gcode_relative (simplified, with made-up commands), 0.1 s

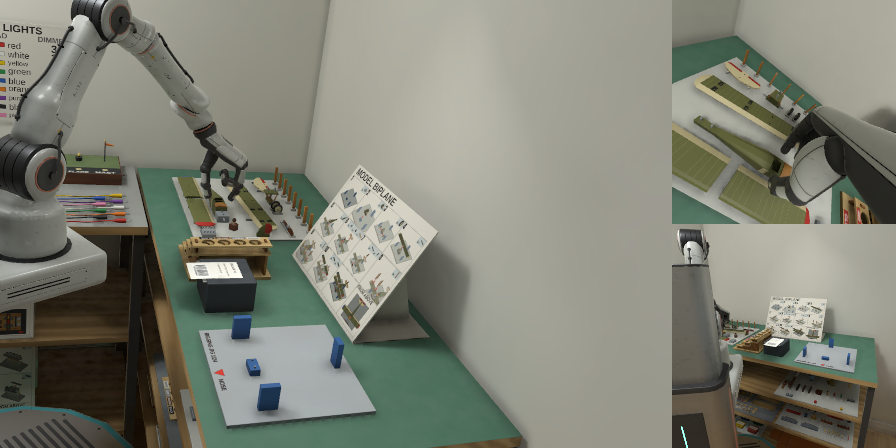R 687 106 64, -8 4 -100, 87 -49 -9, 27, tips 21 33 177, 21 101 178, 9 62 105, -14 57 94, -31 55 84. Base. Camera -599 -1291 793, 74 56 -38, 64 -75 16

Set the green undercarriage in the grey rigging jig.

G91 G1 X5.4 Y-0.7 Z9.5 A-0.3 B-0.3 C2.3 S27.0
